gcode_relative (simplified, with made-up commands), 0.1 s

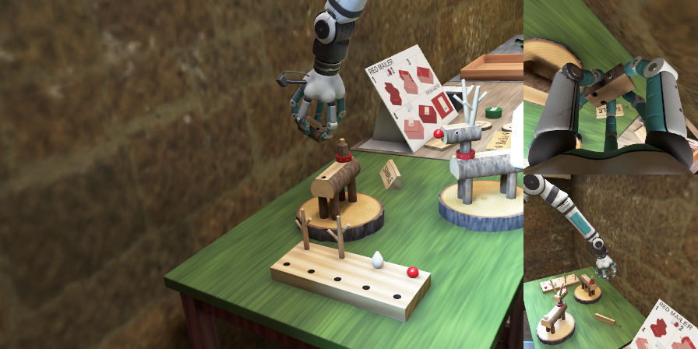R 679 -140 198, 34 -8 -94, -19 -98 1, 40, tips 0 -29 146, 40 -12 146, 16 23 146, -15 22 145, -41 -13 146. Base. Camera 33 832 544, 61 -70 -36, -78 -61 -13

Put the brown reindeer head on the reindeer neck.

G91 G1 X-5.3 Y1.6 Z4.1 A1.5 B0.6 C-3.7 S24.5
